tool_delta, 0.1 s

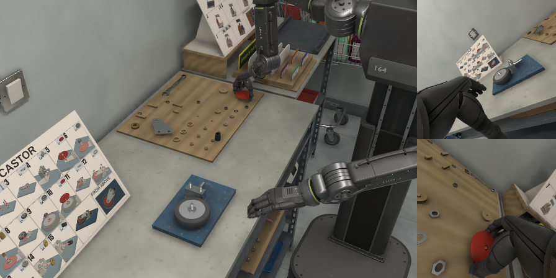R 136 917 1479, 0 100 0, -69 0 73, 63, tips 13 1 104, 17 75 105, 3 77 105, -10 72 102, -23 73 92. L 152 821 761, -29 96 3, 95 29 -11, 81, tips 13 10 103, 18 -89 104, 3 -90 105, -11 -90 102, -24 -88 86. Base. Camera 938, 0 61 79, 100 0 0

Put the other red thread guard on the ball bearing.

R500500500500500500485t500503500i500499500m500500500r500500499l500500500 L500500500 B500500500
